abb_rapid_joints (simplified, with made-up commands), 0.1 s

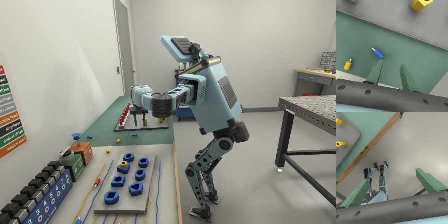R joints 160 66 -85 123 -49 115 -113, 307 -303 331, 0 0 -100, 0 -100 0, 110. L joints 122 98 -93 134 -89 92 -16, 314 432 82, 0 1 -100, -79 -62 0, 41. Torso joints 400. Base. Camera -381 1263 528, 48 -81 -33, -87 -49 -4
T_ROB_R: MoveAbsJ [159.8,66.3,-85.1,123.3,-48.5,114.5,-112.7], v10, fine, tool0;
T_ROB_R: g_MoveTo 110.0;
T_ROB_L: MoveAbsJ [122.4,98.1,-92.9,133.8,-89.3,92.2,-15.9], v10, fine, tool0;
T_ROB_L: g_MoveTo 41.1;
Set_torso [400.3];
Set_base [0.0,0.0,0.0];

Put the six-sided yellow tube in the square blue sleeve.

T_ROB_L: MoveAbsJ [120.5,85.5,-91.6,134.7,-88.9,91.0,1.6], v600, fine, tool0;
Set_base [-0.1,0.2,0.0];
